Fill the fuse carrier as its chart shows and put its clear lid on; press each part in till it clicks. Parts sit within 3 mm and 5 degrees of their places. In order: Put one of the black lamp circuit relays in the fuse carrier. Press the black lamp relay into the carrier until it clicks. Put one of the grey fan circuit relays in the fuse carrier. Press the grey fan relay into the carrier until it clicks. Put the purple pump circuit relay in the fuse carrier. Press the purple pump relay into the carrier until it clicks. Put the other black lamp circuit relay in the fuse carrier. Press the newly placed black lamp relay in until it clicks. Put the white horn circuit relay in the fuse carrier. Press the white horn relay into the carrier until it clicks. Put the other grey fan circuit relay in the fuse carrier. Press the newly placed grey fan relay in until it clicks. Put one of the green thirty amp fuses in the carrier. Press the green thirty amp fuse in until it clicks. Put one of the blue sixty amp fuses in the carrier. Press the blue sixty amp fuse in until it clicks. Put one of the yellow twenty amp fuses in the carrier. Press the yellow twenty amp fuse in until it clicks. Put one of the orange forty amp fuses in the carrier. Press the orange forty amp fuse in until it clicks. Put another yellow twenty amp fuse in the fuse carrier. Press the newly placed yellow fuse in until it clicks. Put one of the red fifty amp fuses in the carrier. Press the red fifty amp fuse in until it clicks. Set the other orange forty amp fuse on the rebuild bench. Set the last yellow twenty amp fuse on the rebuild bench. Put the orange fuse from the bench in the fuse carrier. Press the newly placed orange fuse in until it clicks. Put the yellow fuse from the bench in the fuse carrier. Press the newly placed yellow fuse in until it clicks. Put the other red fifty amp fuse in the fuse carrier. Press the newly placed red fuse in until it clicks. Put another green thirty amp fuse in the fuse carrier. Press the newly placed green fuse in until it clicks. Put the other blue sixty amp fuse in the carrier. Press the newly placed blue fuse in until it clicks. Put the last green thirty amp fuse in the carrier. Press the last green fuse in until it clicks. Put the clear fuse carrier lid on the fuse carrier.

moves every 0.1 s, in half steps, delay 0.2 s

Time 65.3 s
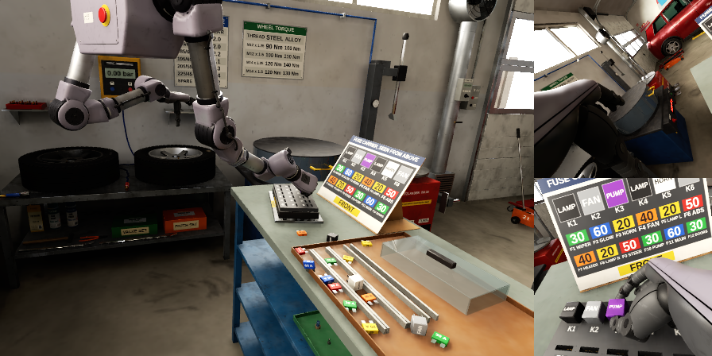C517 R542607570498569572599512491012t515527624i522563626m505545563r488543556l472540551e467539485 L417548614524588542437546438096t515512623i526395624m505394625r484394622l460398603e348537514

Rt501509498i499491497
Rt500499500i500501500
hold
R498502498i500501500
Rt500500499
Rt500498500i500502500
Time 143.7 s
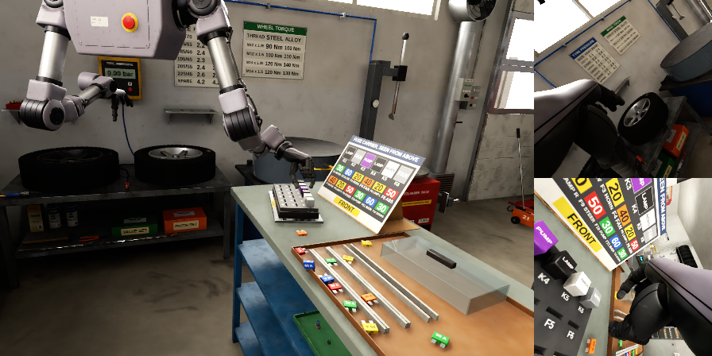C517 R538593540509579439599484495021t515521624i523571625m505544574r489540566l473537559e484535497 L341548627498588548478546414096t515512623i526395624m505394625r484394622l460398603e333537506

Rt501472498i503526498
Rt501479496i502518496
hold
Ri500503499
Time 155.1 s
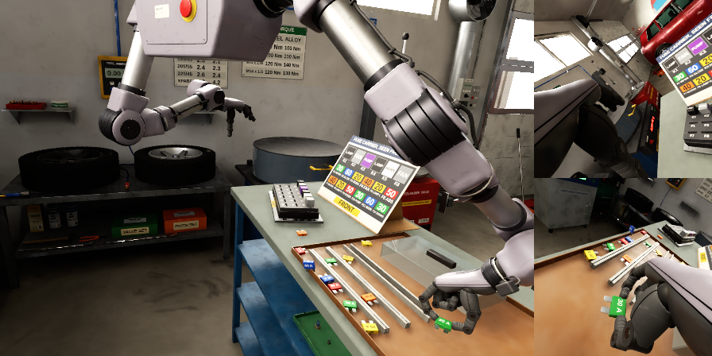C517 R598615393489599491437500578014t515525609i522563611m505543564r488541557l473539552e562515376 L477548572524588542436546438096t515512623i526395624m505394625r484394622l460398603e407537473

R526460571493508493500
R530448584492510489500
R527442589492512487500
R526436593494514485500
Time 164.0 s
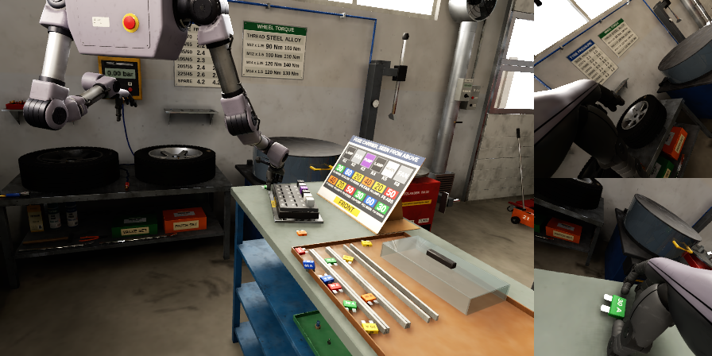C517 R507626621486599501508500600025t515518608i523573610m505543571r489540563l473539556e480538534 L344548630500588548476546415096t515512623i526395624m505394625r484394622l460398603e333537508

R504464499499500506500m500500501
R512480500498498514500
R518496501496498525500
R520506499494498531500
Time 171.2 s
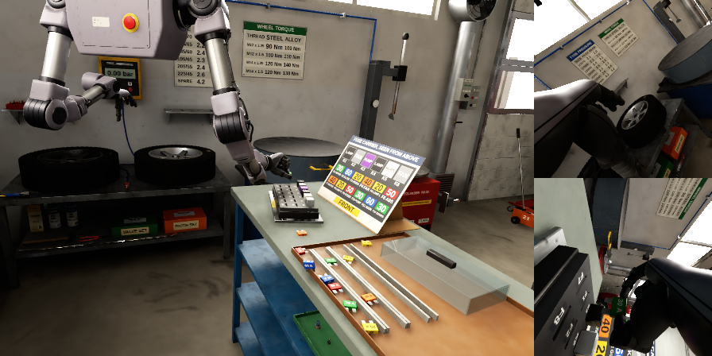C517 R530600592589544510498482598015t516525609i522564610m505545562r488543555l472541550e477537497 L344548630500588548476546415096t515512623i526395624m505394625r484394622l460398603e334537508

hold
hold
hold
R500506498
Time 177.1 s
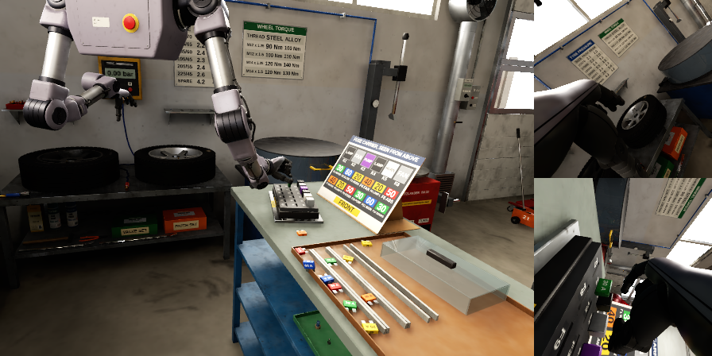C517 R532600585589544510498481598024t515521609i523575612m505543574r489540566l473537559e479536493 L344548630500588548476546415096t515512623i526395624m505394625r484394622l460398603e333537509

R499478409520538513500
R500482391523546517500
R504490376523554517500
R505496368521558517500
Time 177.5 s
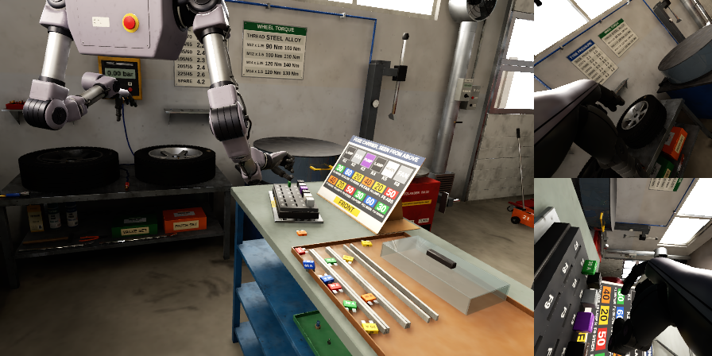C517 R532593571586550498518472594022t515521609i523572610m505543574r489540566l473537559e476532483 L344548630500588548476546415096t515512623i526395624m505394625r484394622l460398603e333537509

R506504364519558517500
R507510368516556516500
R509514365516558516500
R509518365514560514500
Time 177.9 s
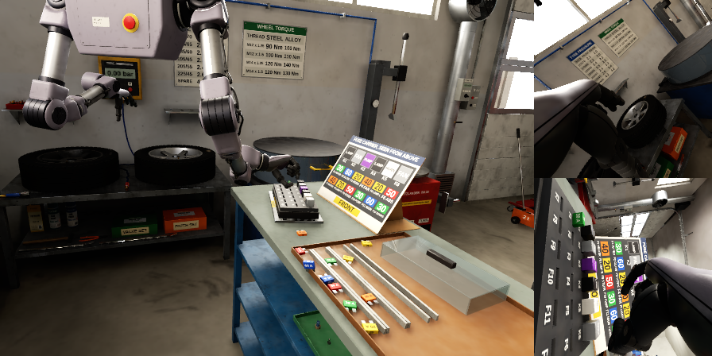C517 R532594544574563476555464575022t515521609i523572610m505543574r489540566l473537559e472527472 L344548630500588548476546415096t515512623i526395624m505394625r484394622l460398603e333537509

R509522365510558513500
R509526367510558511500
R509528369507556509500
R511530367505558507500
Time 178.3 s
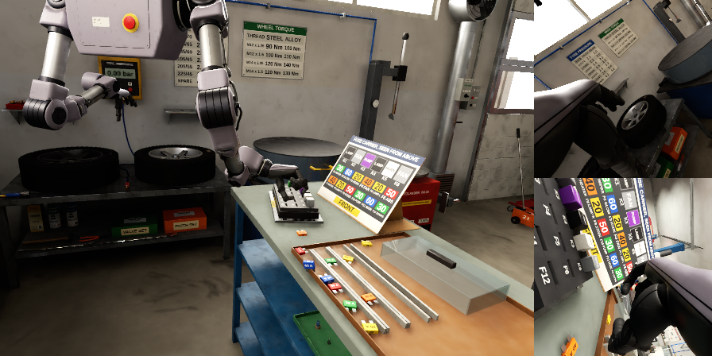C517 R533598516553573457583466544022t515521609i523572610m505543574r489540566l473537559e471522464 L344548630500588548476546415096t515512623i526395624m505394625r484394622l460398603e333537509

R511530365505558505500
R508530363503558504500
R506528364502558502500
R507528366502558500500
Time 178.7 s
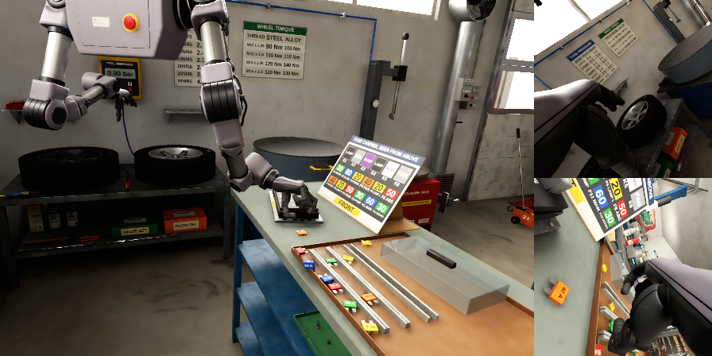C517 R534604489529578444595470507022t515521609i523572610m505543574r489540566l473537559e475517460 L344548630500588548476546415096t515512623i526395624m505394625r484394622l460398603e333537509

R505526370500558498500
R503526378500554498500
R499522395502548498500
R498518415502540498500
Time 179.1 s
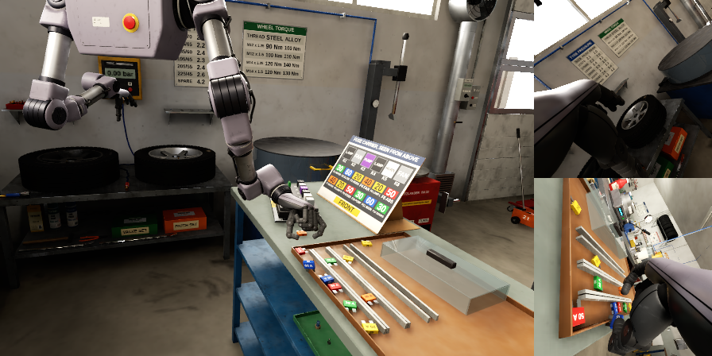C517 R534610462505579438590470469022t515521609i523572610m505543574r489540566l473537559e480514459 L344548630500588548476546415096t515512623i526395624m505394625r484394622l460398603e333537509

R499510450500524500500
R501504482500510500500
hold
hold
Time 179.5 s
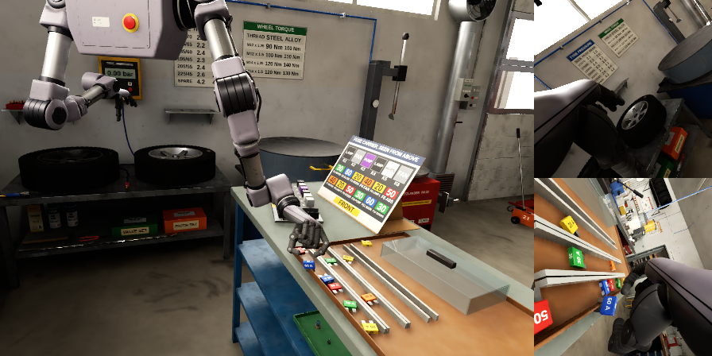C517 R533613448491579440581470449022t515521609i523572610m505543574r489540566l473537559e483513460 L344548630500588548476546415096t515512623i526395624m505394625r484394622l460398603e333537509

R503510495498502498500
R507518491497504496500
R506520489
R508516489
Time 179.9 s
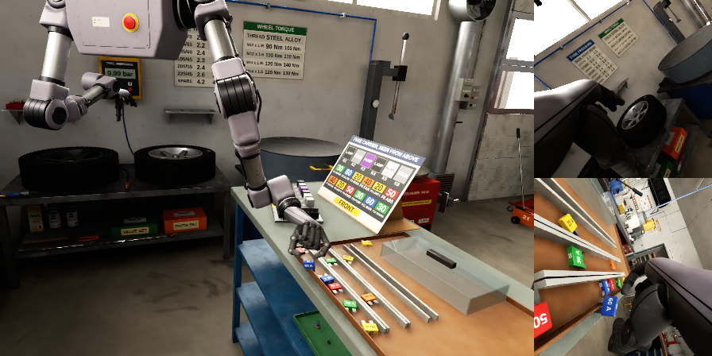C517 R534614447491579439580469448022t515521609i523572610m505543574r489540566l473537559e483514461 L344548630500588548476546415096t515512623i526395624m505394625r484394622l460398603e333537508

R507512491
R504510497
R502510498
R500508500
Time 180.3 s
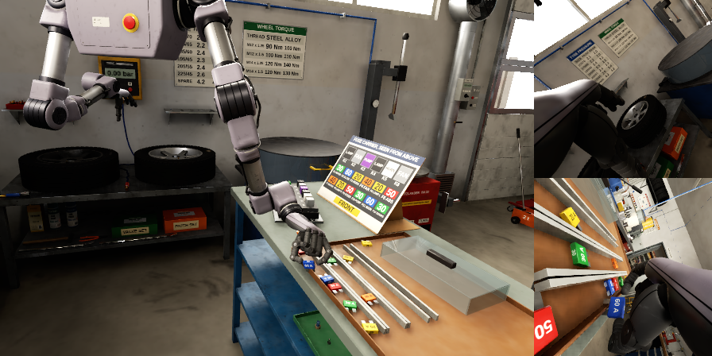C517 R535617445491579439579468448022t515521609i523572610m505543574r489540566l473537559e483517464 L344548630500588548476546415096t515512623i526395624m505394625r484394622l460398603e334537508

R500504500
R500502500
hold
hold
Rt500501500i500498500
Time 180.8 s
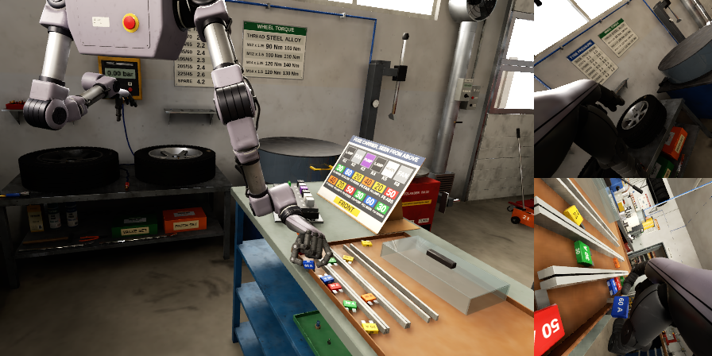C517 R535619445492579439579468448022t515521609i523572610m505543574r489540566l473537559e482519465 L344548630500588548476546415096t515512623i526395624m505394625r484394622l460398603e334537508

Rt500504500i499495500
Ri499495500
Rt500503500i500495500
Rt500502500i499494500
Rt500500499
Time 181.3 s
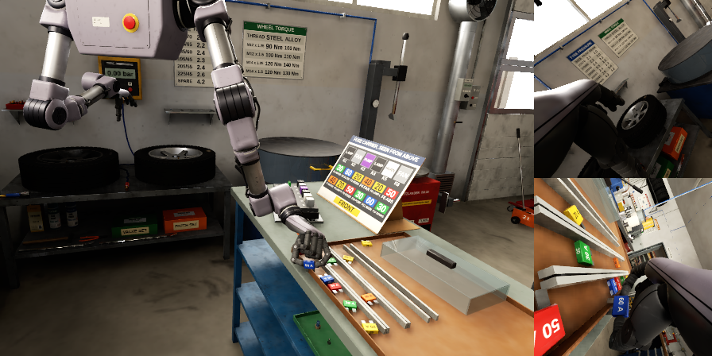C517 R535619445492579439579468448017t515524609i523568610m505543574r489540566l473537559e482519465 L344548630500588548476546415096t515512623i526395624m505394625r484394622l460398603e333537508

Ri500498499
Rt501503498i500497497m500500498r500500498l500500498
Rt501506498i500495496m500500497r500500497
R500494500m500500497l500500497
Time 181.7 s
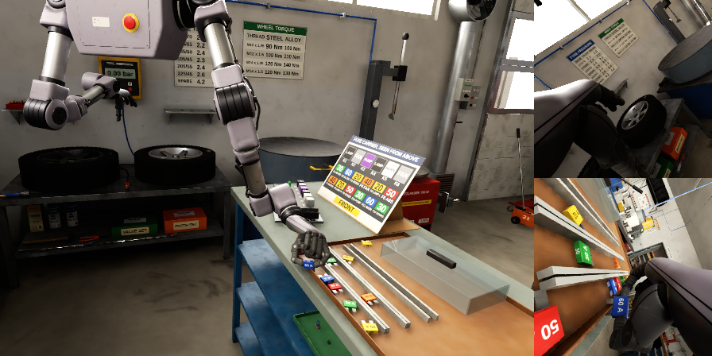C517 R535619445492579439579468448016t515524608i522565610m505543574r489540566l473537559e482519465 L344548630500588548476546415096t515512623i526395624m505394625r484394622l460398603e333537508

R500488500t500506499i499493498m500500497r500500497
R500480500m500500497r500500497l500500498
R500472500m500500497l500500498
R502460500t501506498m500500497r500500497l500500498
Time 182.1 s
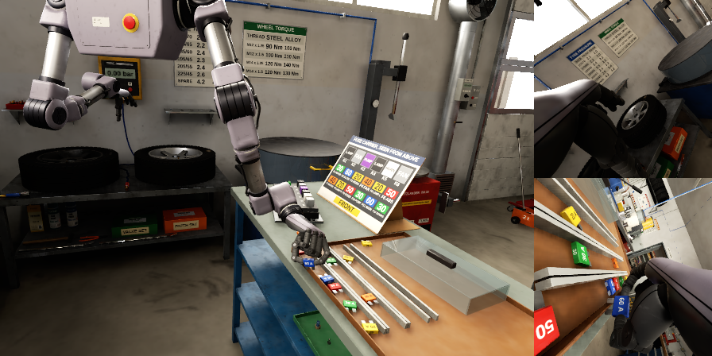C517 R535617445492579439579468448014t515525608i522564609m505543570r489540562l473537556e482518464 L344548630500588548476546415096t515512623i526395624m505394625r484394622l460398603e333537509

R502454500
R500468500m500500497r500501497l500501498
hold
hold
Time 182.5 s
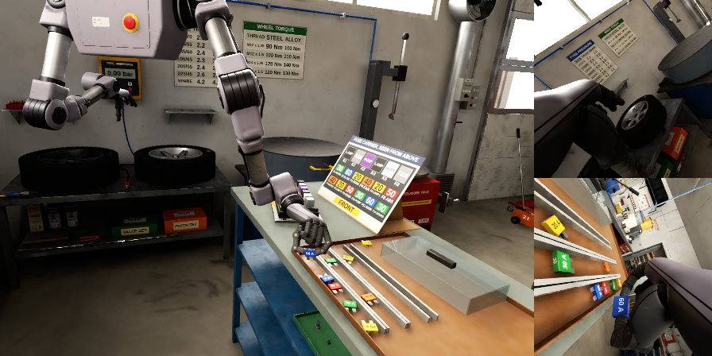C517 R536609445492579439579468448014t515526608i522564610m505543567r489541559l473537554e485511459 L344548630500588548476546415096t515512623i526395624m505394625r484394622l460398603e333537509

Rm500501498r500501498l500501498
R500500502500498500500t501508497i499491496r500501499
R499496522500488500500t502514495i499486493m500501500r500501500l500501499
R499490547500478500500t503519492i499482489m500501500
R498488567502470498500r500501500l500501500
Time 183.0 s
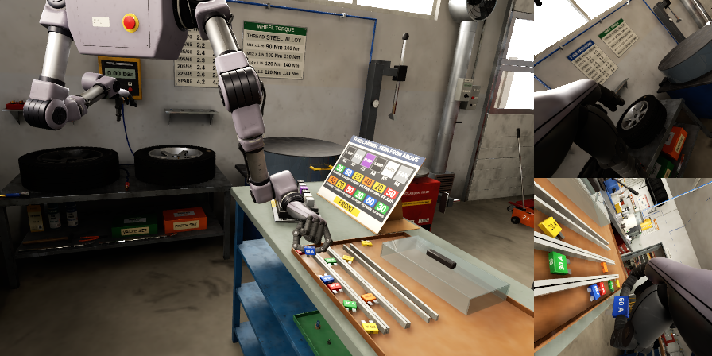C517 R535609445492579439579468448014t515526608i522564610m505544563r488542556l472539552e486510458 L344548630500588548476546415096t515512623i526395624m505394625r484394622l460398603e333537508

R497488575502466498500t504520492i499480489
R497490579502462498500m500500499
R497492579502462500500r500500499
R495492579504462499500
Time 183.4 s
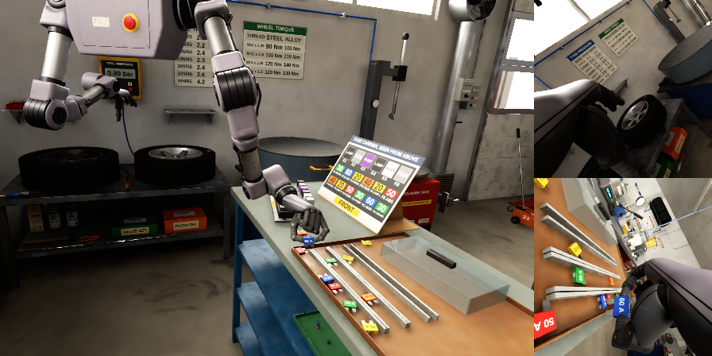C517 R535606457504579439587468464014t514526608i522564609m505545563r488543556l472540551e483510457 L344548630500588548476546415096t515512623i526395624m505394625r484394622l460398603e334537508

R496492581504462497500
R494492584504462497500
R494492586502462498500
R494490584502462498500
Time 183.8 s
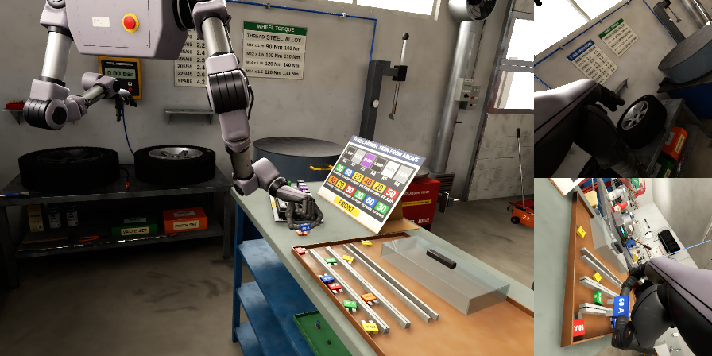C517 R535605474520580444594467488014t514526608i522563610m505545563r488543556l472540551e478512457 L344548630500588548476546415096t515512623i526395624m505394625r484394622l460398603e334537508

R494490584501462496500
R494490584501462496500
R492492584501462496500t505521491
R492490582501462496500
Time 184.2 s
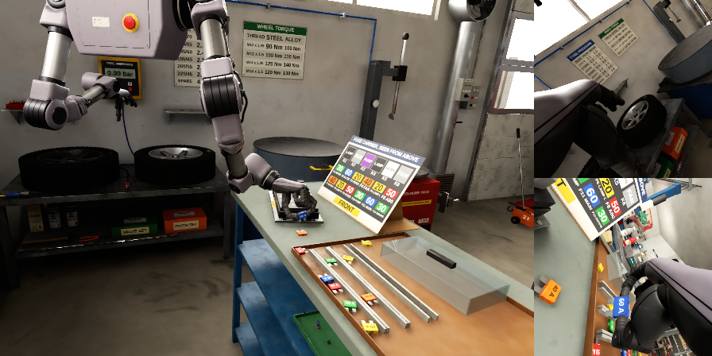C517 R535602491536580452593465513014t514526609i522563610m505545563r488543556l472540551e475514458 L344548630499588548476546415096t515512623i526395624m505394625r484394622l460398603e334537508

R490490584501462496500
R490490584499462496500
R490490584499462494500
R492490584499462494500
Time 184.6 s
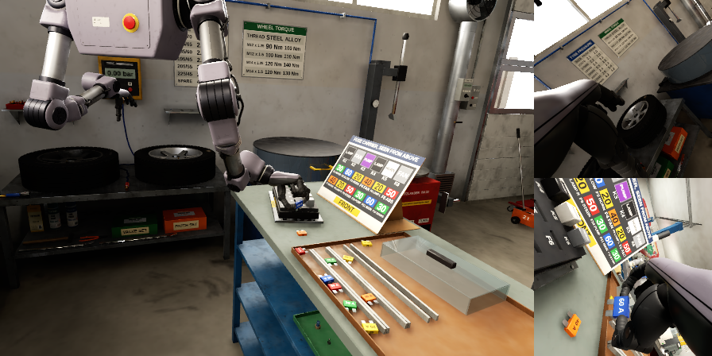C517 R533600509550578463585463537014t514526609i522563610m505545563r488543556l472540551e472517459 L344548630499588548476546415096t515512623i526395624m505394625r484394622l460398603e334537508

R490490584499462494500
R492490584499462494500
R492490584499462492500
R492492584497462492500
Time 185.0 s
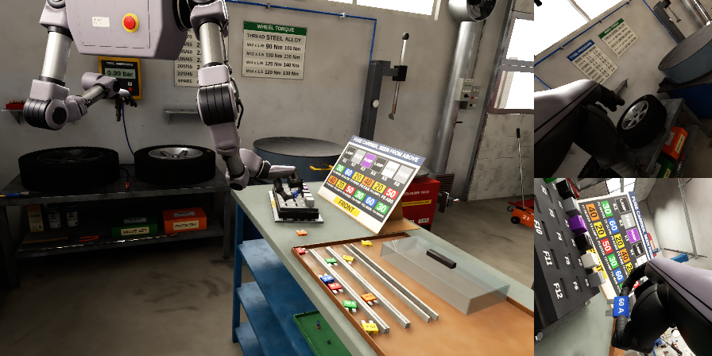C517 R532598527561576477571460558014t514526609i522563610m505545563r488543556l472540551e472519462 L344548630499588548476546415096t515512623i526395624m505394625r484394622l460398603e334537508

R492494584497462492500
R494494586495464493500
R498496585495464493500
R500498585495462493500
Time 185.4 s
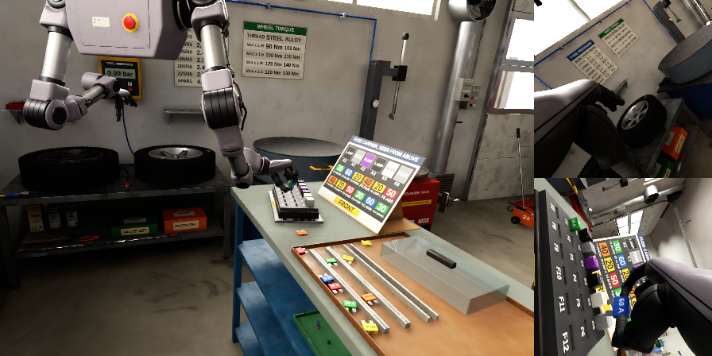C517 R530596545570571493551458575014t514526609i522563610m505545563r488543556l472540551e475522466 L344548630499588548476546415096t515512623i526395624m505394625r484394622l460398603e334537508

R502502581493464493500
R504506582491464493500
R508510582491466493500
R513514577489468494500t506521491
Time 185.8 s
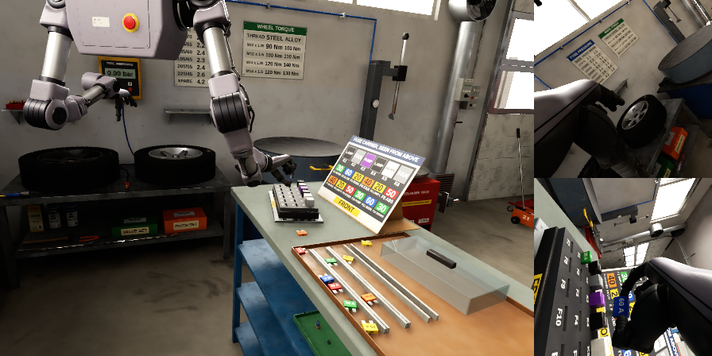C517 R530596562574567508528460587014t514526609i522563610m505545563r488543556l472540551e480525473 L344548630499588548476546415096t515512623i526395624m505394625r484394622l460398603e334537508

R514516567487472496500
R508524543492482497500
R504532516
R498532498
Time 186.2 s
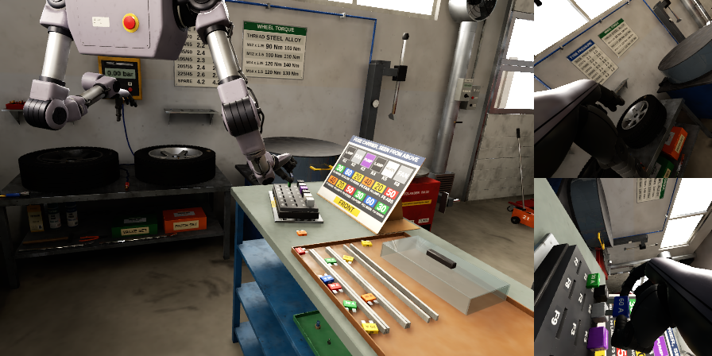C517 R532598579574564519506466594014t514526609i522563610m505545563r488543556l472540551e486528482 L344548630499588548476546415096t515512623i526395624m505394625r484394622l460398603e334537508

R500526498
R500514500
hold
hold
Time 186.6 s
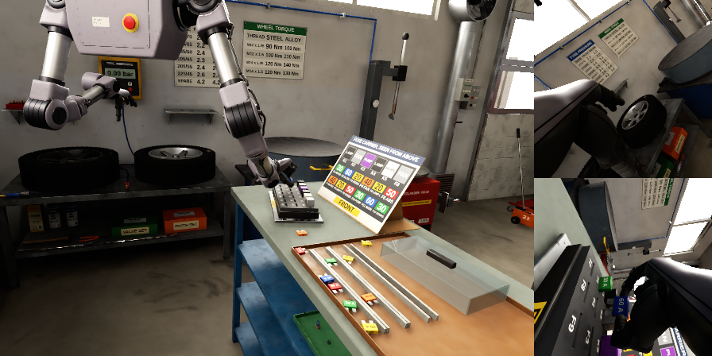C517 R532604581574564520503467594014t515526609i522563610m505545563r488543556l472540551e486530486 L344548630499588548476546415096t515512623i526395624m505394625r484394622l460398603e334537508

R500500500
R500502500
R500506500
R500510500500500502500
R500512500
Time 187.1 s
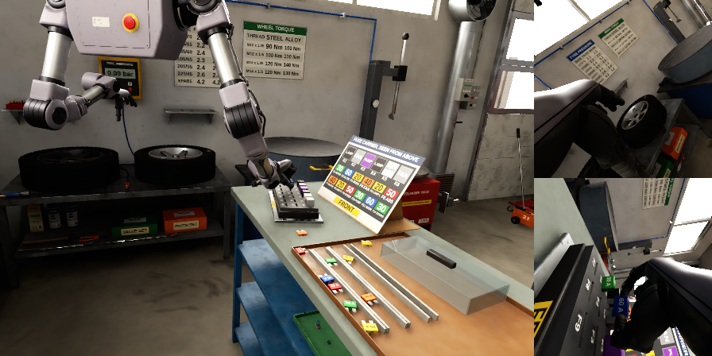C517 R532605581574564520503467594014t515526609i522563610m505545563r488543556l472540551e486530486 L344548630500588548476546415096t515512623i526395624m505394625r484394622l460398603e333537508

R500512500
R500512500
R498516498
R497518496
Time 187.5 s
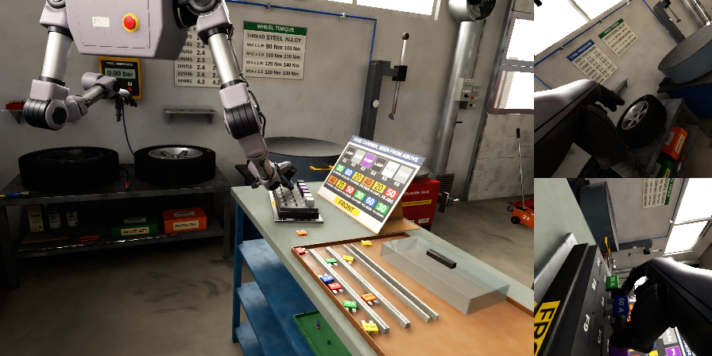C517 R532607581573565521503467594014t514526608i522564610m505545563r488543556l472540551e486531488 L344548630500588548476546415096t515512623i526395624m505394625r484394622l460398603e333537508

R495520495
R497514494
R499508494
Rt505520491
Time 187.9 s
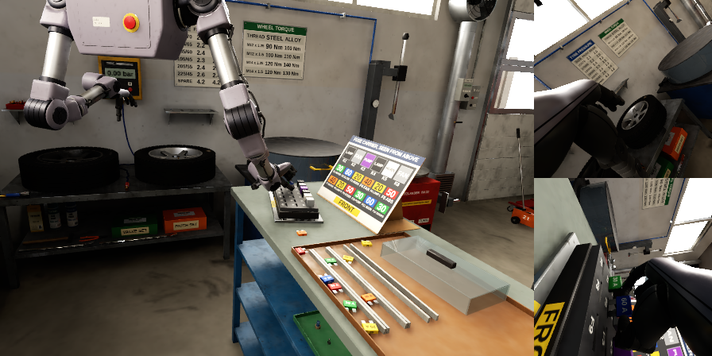C517 R532608581573565521503466594013t512527608i522563609m505545563r488543556l472540551e485532489 L344548630500588548476546415096t515512623i526395624m505394625r484394622l460398603e334537508

hold
hold
Rt502510496i499490495
Rt501500500i500499500
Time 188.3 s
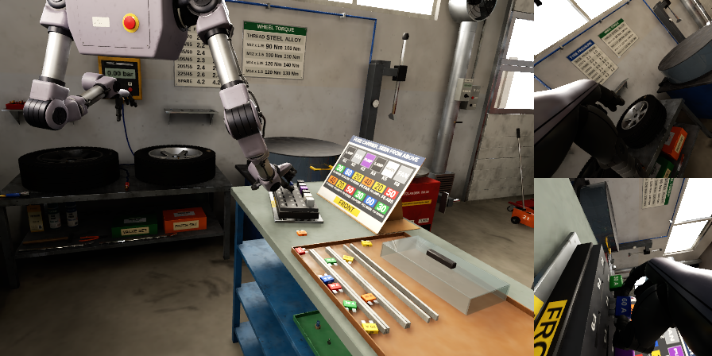C517 R532608581573565521503466594013t513526608i522563609m505545563r488543556l472540551e486531488 L344548630500588548476546415096t515512623i526395624m505394625r484394622l460398603e333537508

Rt501499500i500501500
hold
Rt501498500
Ri500501500
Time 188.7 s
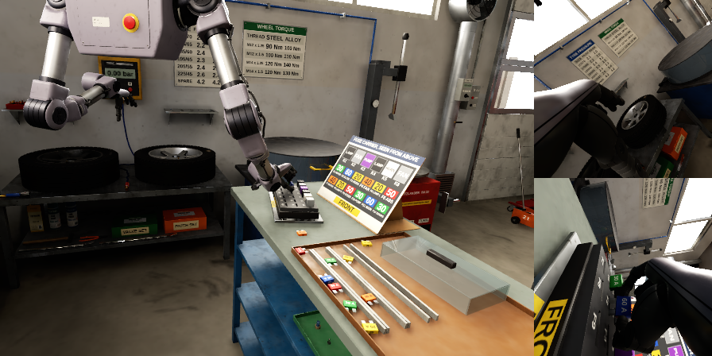C517 R532608581573565521503466594015t513525608i523565610m505545563r488543556l472540551e486531488 L344548630500588548476546415096t515512623i526395624m505394625r484394622l460398603e333537508

Rt500494500i500505500m500500501
Rt501492501i501510500m500499505r500498505l500499504
Rt502494500i501511501m500498507r500499505
Rt502500500i501510501m500498508r500499505l500499504
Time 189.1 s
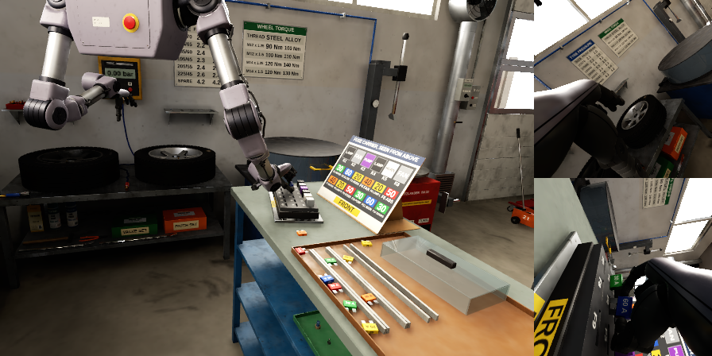C517 R532609580573565521503467594020t513521608i523566609m505545563r488543556l472540551e486531488 L344548630500588548476546415096t515512623i526395624m505394625r484394622l460398603e333537508

R499496504i501508502m500500506r500499505l500499504
R499486504t501503500m500501504r500499505l500499504
R499478504r500499504l500499503
R501476504i500501501
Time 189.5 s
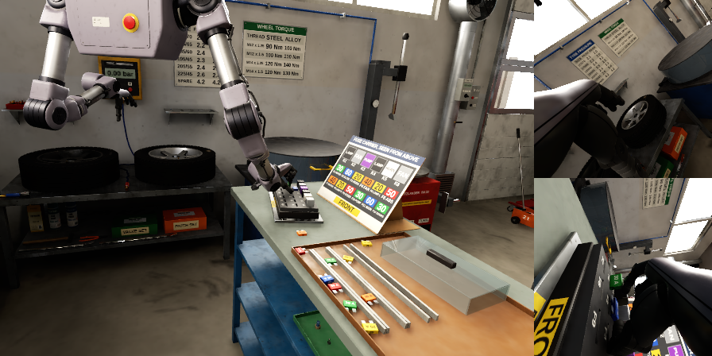C517 R532608580573565521503467594025t515519609i523573609m505543572r489541563l473538557e486531488 L344548630500588548476546415096t515512623i526395624m505394625r484394622l460398603e333537508

R501484490i500496500m500500501
R502492473i500495500
R503498465
R502504469
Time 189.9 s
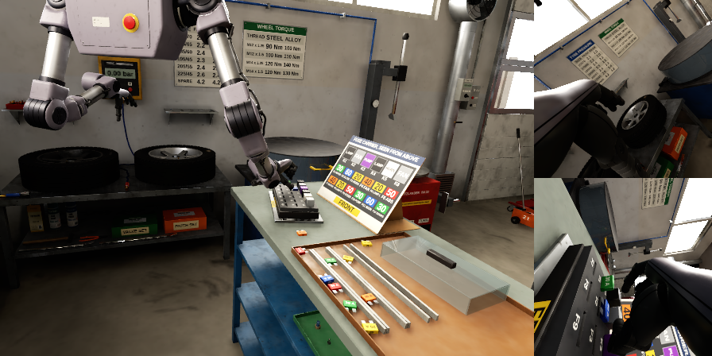C517 R532604580573565520503467594025t516520609i523575610m505544574r489540566l473538559e486530486 L344548630500588548476546415096t515512623i526395624m505394625r484394622l460398603e333537509

R502508484
R499512494
R500514498
R498514500
